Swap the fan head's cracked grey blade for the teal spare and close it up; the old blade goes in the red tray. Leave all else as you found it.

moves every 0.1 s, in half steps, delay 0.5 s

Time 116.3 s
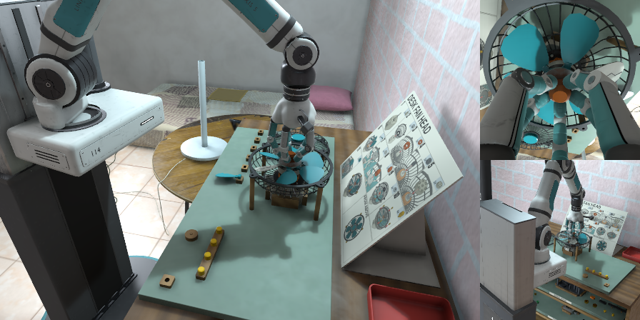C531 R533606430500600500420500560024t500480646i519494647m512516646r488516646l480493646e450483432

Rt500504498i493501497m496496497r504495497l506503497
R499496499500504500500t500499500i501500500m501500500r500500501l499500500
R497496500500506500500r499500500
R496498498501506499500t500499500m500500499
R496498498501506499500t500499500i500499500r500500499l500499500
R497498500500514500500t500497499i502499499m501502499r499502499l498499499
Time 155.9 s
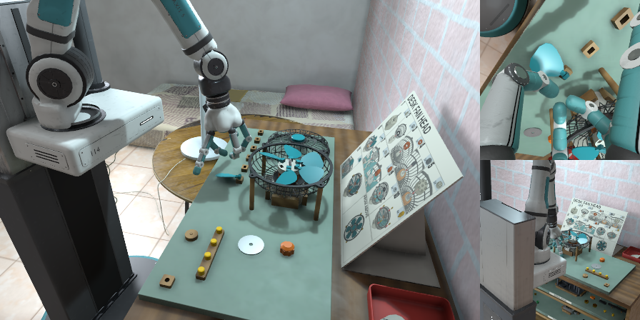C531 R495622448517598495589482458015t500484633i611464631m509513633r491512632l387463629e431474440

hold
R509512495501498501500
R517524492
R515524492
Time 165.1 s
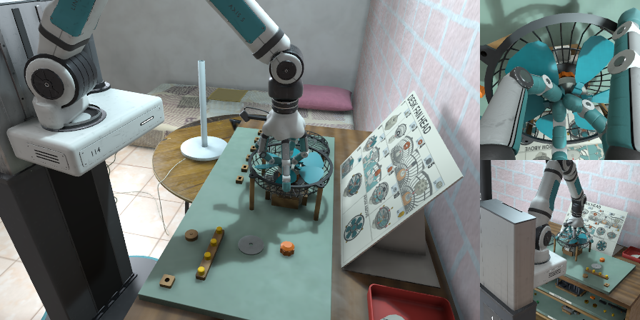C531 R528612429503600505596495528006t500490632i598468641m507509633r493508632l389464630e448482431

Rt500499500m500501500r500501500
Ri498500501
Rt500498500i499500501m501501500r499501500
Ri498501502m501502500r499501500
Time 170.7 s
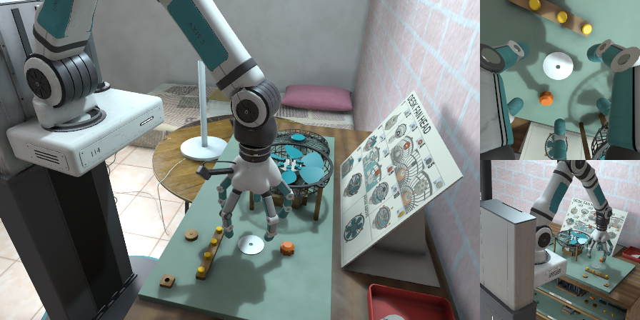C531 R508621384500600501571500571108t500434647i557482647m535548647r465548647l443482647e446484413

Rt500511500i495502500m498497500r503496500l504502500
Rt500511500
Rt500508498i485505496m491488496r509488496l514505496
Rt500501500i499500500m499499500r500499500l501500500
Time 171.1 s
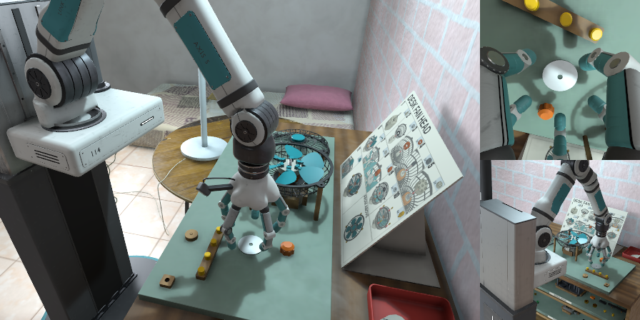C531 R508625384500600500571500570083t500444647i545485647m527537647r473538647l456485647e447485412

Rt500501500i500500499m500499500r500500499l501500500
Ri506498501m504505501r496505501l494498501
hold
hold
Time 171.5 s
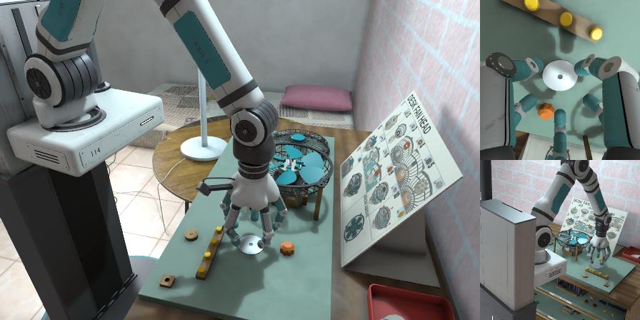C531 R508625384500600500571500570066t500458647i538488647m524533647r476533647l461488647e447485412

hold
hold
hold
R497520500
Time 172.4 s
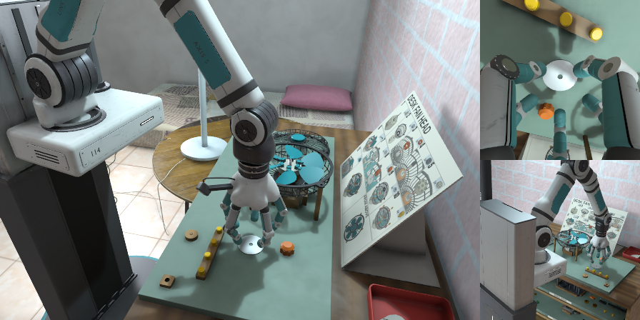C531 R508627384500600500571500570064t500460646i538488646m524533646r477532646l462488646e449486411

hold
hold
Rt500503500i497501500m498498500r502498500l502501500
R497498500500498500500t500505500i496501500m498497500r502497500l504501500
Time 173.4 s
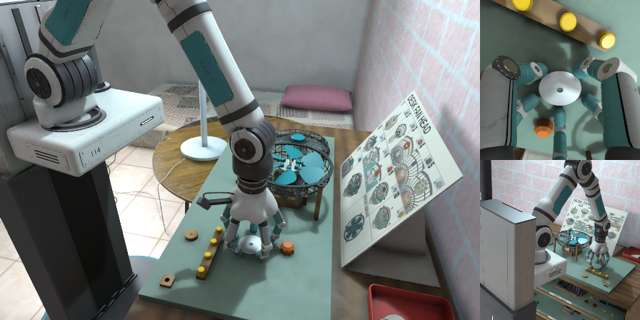C531 R507634384500600500570500571059t500463646i535489646m522531646r478530646l464489646e452489409

Rt500505500i496501500m498497500r502497500
Rt500505500i496502500m498497500r502497500l504501500
Rt500505500i496502500m498497500r502497500l504501500
R500500500t500499500i500501500m498497500r500501500l499500500
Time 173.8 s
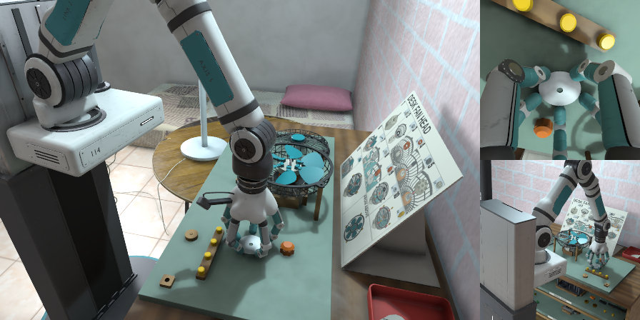C531 R507634384500600500571500571050t500468646i531490646m520527646r480527646l468490646e452489410

Rt500502499i496501499m498498499r502497499l503501499
Rt500506497i492503496m495494497r505493497l508503497
Rt500507497i490504495m494493496r506492496l510503496
hold
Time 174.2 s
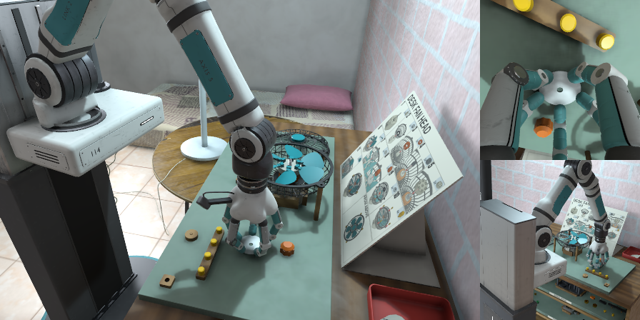C531 R507634384500600500571500571043t500473647i528491647m518524647r482525647l471491647e452489410

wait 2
R497488500
R497476500
R497470500
R497470500
R499480499
hold
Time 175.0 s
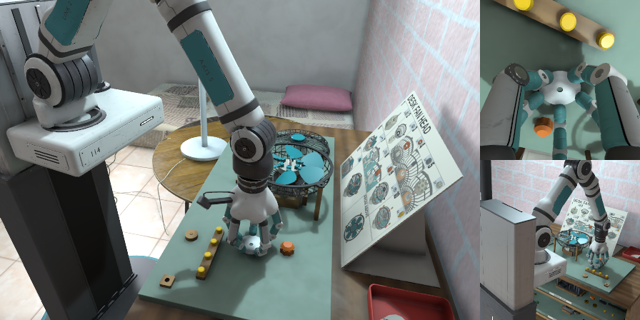C531 R507634384500600500571500571042t500473647i528491647m518524647r482525647l471490647e452489410

hold
hold
R497470500
R500440503
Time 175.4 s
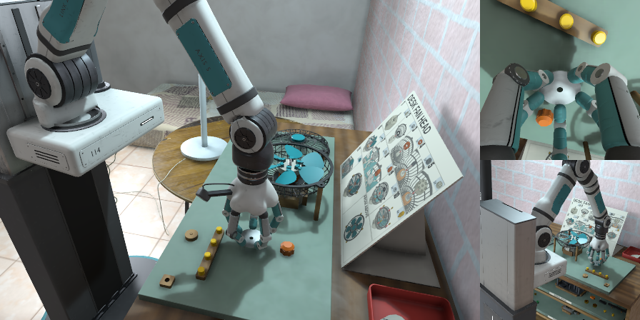C531 R507628384500600500571500571042t500473647i528491647m517524647r482525647l471490647e449486411

R506416516
R517408533
R530416557
R540434574
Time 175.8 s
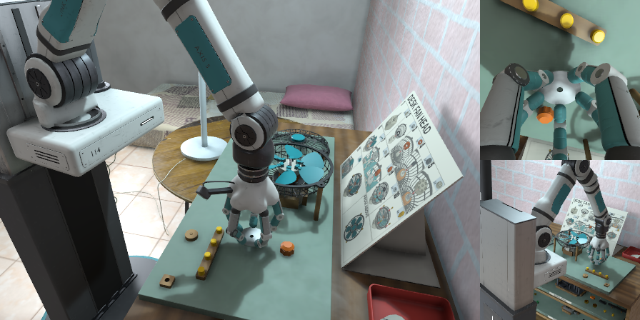C531 R507627384500600500571500571042t500473647i528491647m517524647r482525647l471490647e447485412

R548454586
R549468593
R550472595
R550472595
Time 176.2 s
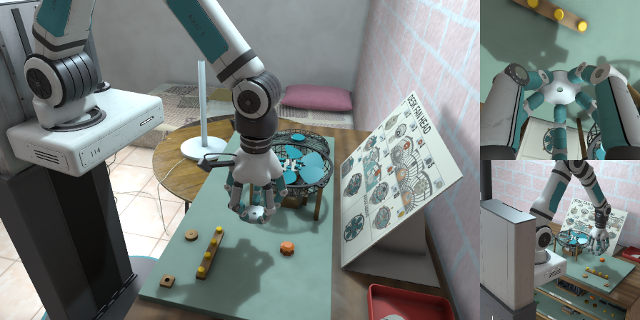C531 R510609389500600500571500571042t500473647i528491647m517524647r482525647l471490647e438478419

R548478592
R544490584
R528514555
R511534525
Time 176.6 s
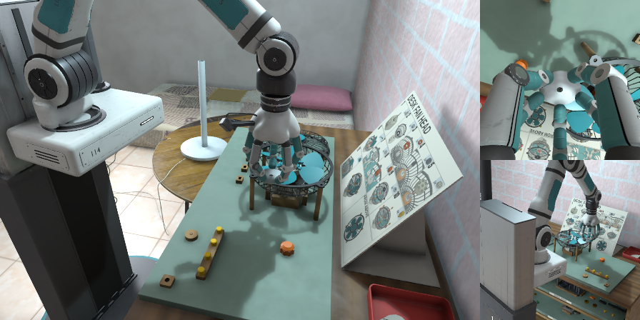C531 R521599409500600500571501571042t500473647i528491647m517524647r482525647l471490647e440478427

R500524506
R497506500
hold
hold
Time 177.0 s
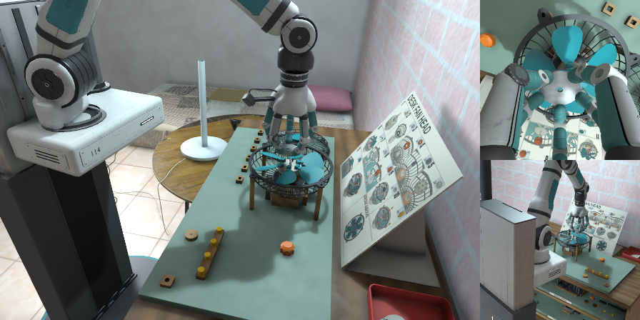C531 R532596429500600500571501571042t500473647i528491647m517524647r482525647l471490647e446481432

R497506497
R497514497
R499516499
R497514500
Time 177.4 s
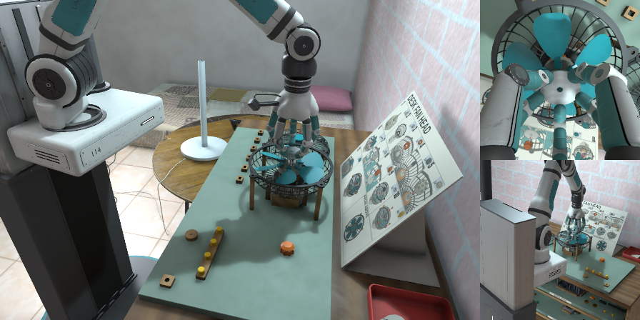C531 R533601431500600500571500571042t500473647i528491647m517524647r482525647l471490647e447482433

R497508500
R496504498
R499504499
R499504499
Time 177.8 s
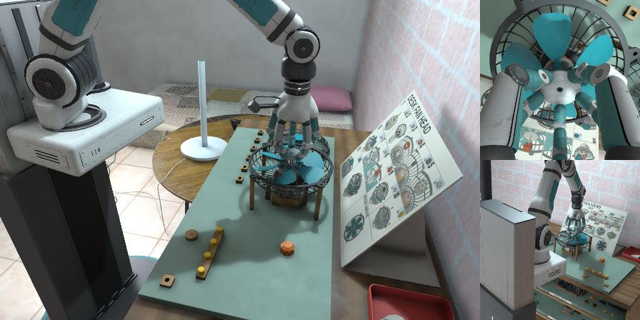C531 R533603430500600500571500571042t500473647i528491647m517524647r482525647l471490647e449483432

R497502500
R497502500
hold
hold
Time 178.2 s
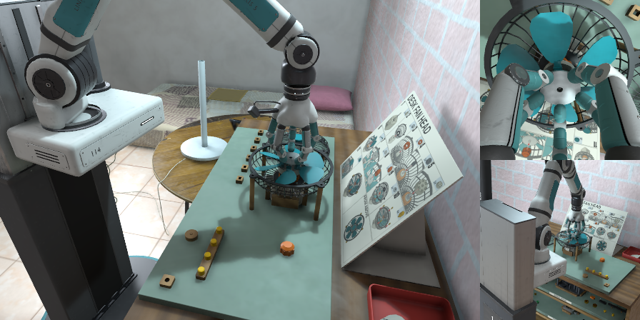C531 R533605430500600500571500571042t500473647i528491647m517524647r482525647l471490647e450483432

hold
R496500498
R496502498
R499504499
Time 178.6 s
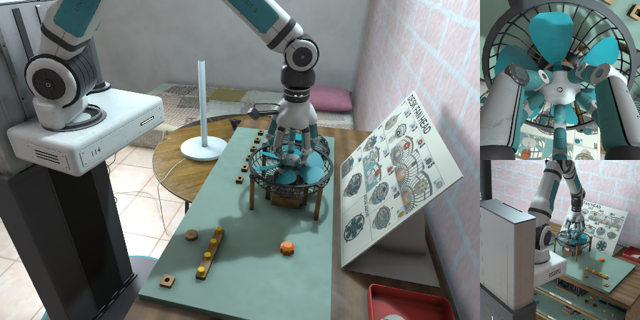C531 R533606431500600500571500571042t500473647i528491647m517524647r482525647l471490647e450484432

R499502499
hold
hold
Rt500505498i491503497m496494497r505493497l508503497
Rt500499499i498501498m499499498r501498498l502501498
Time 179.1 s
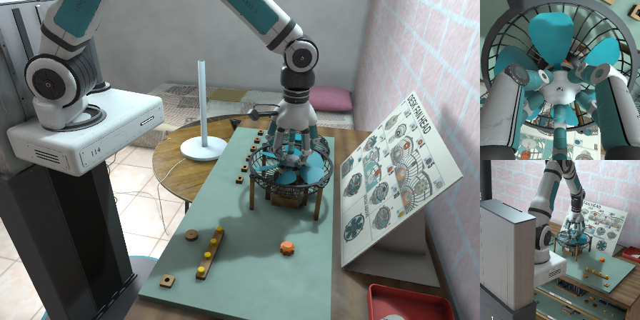C531 R533607430500600500571500571042t500473647i528491647m517524647r482525647l471490647e451484432

Rt500492500i505498500m503504500r497504500l495499500
Rt500489500i508498500m505506500r496506500l493498500
Ri508497501m505507501r496506501l493498501
Ri505499500m503504500
hold
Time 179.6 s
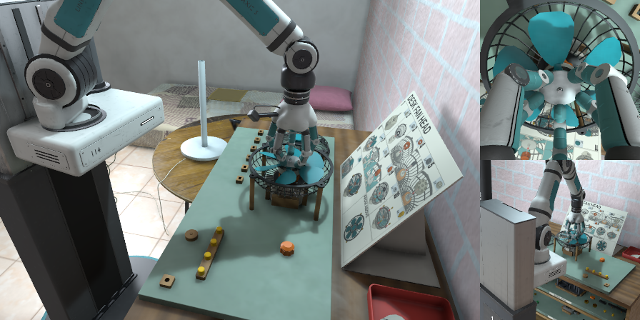C531 R533607430500600500571500571043t500473646i528491647m518524646r482525647l471490647e451484432

hold
hold
hold
R497484500
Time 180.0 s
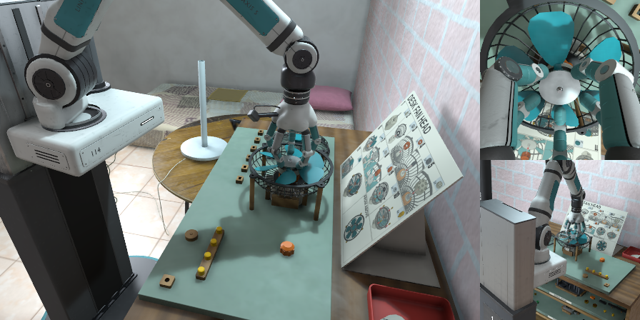C531 R533607430500600500571500571059t500462646i535488647m522530646r478530647l464489647e451484432

R497470500
R497476500
hold
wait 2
R494492478500490500500t500501500i498500500m499499500r501498500l503501500
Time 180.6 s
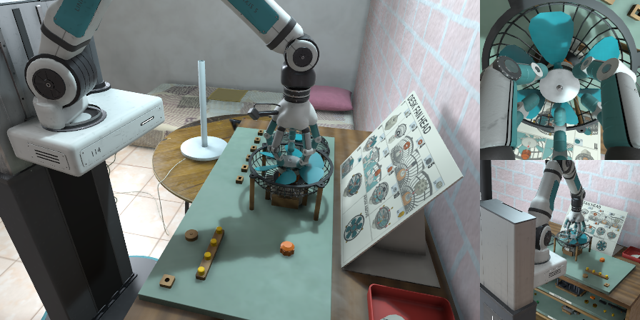C531 R533604430500600500571500571060t500462646i536489647m522531646r478531647l464488647e449483432

R492486456500478500500t500505500i495501500m498497500r503496500l506502500
R489490429500466500500r503496500
R488498412500454500500t500505500i495501500m498497500r503496499l506502499
R487500402500448500500t500504500i496502500m498497500r503497499
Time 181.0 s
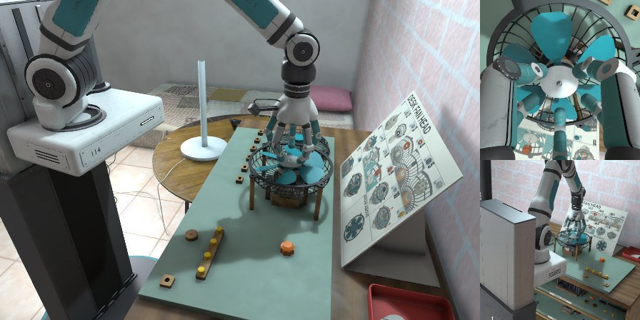C531 R533604431500600500571500571060t500462646i536489647m522531646r478531647l464488647e449483432

R487500399499448499500t500503500i497501500m498497500r502498500
R487502399499448499500t500499500i500501500m499499500r499500500l500499500
R485506400500448500500t500507497i490503496m494492496r506492496l510503496
R486524407500452500500t500501500i499500500m500500501r500499500l500500501
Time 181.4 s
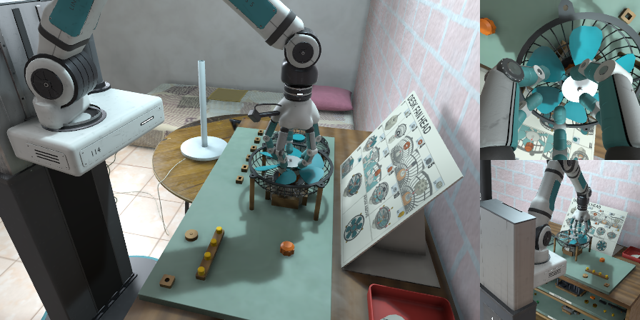C531 R531602416500600500550500586051t500467646i532490647m521528646r481527647l469490647e447482427

R489546419499458499500t500502499i497501499m498498499r502498499l503501499
R492568443497470500500t500509497i487504495m492490495r507490495l512504495
R495578467497482500500t500498501i503499501m500501501r499502501l497499501
R496566487500492500500
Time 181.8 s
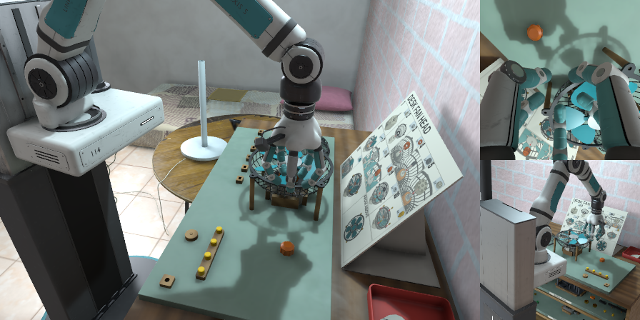C531 R529603394500600501513499599044t500470646i528491646m518525646r483524646l473491646e448484419

R497546497r495507504
R497522500499500499500t500498501
hold
hold
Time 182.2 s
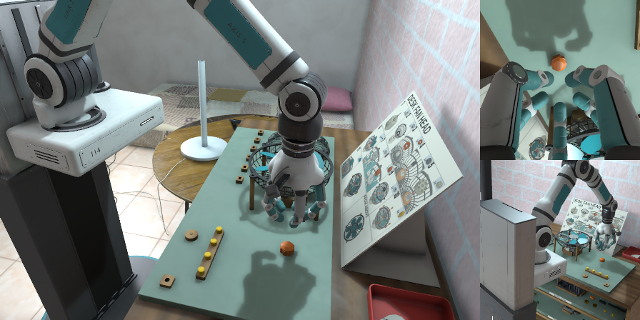C531 R527617381500600500489500599029t500476644i519494643m513518643r488517643l481494643e454490411

R497498500
R497500500
R497514500
R497528500
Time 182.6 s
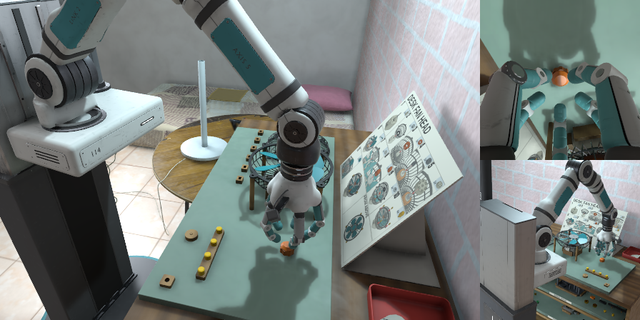C531 R527624380500600500488500599043t500470647i528491646m517524646r483524647l472491647e457493410

R499534499
R499534499
R497526500
R496518498
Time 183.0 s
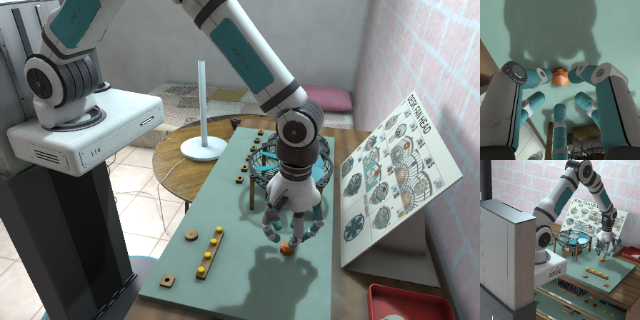C531 R527625380500600500488500599043t500470647i528491646m517524646r483524647l472491647e458494410

hold
R497500500
hold
hold
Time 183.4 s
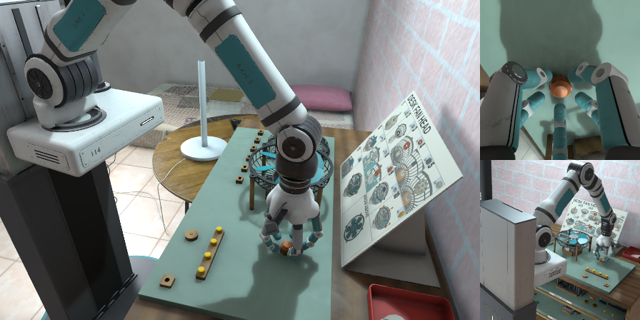C531 R527633380500600500488500599043t500470647i528491646m517524646r483524647l472491647e461497408

Rt500502500i499500500m499499500r501498500l501501500
Rt500505500i496501500m498496500r503496500l505502500
Rt500505500r503496500
Rt500505500i496501500m497496500r503496500l505501500
Rt500505500i496502500m497496500r503496500l505501500
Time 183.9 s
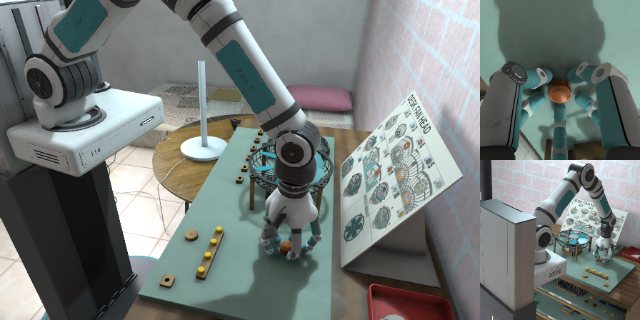C531 R527634380500600500488500599043t500470647i528491646m517524647r483524647l472491647e461498408

Rt500505500i496502500m497496500r503496500l505501500
Rt500505500i496502500m497496500r503495500l505502500
Rt500500499i495501500m500499500r500499500l505502500
Rt500500499i495501500r500500499l501501499
Rt500503499i499500500m498498499r502497499l502501499
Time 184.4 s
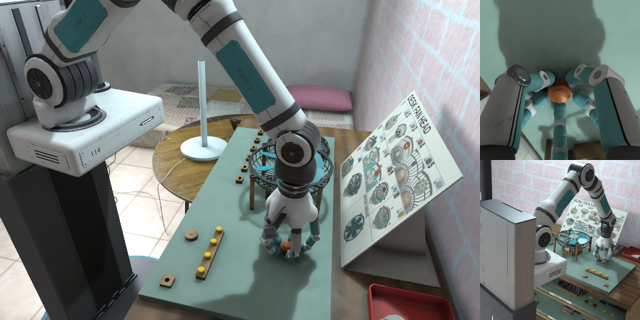C531 R527634380500600500488500599033t500476647i524492646m515520647r486520647l477492647e461498408

Rt500509497i492503496m493491495r507489495l510504495
Rt500514494i485505491m488484490r512483490l518506490
Ri485505491
hold
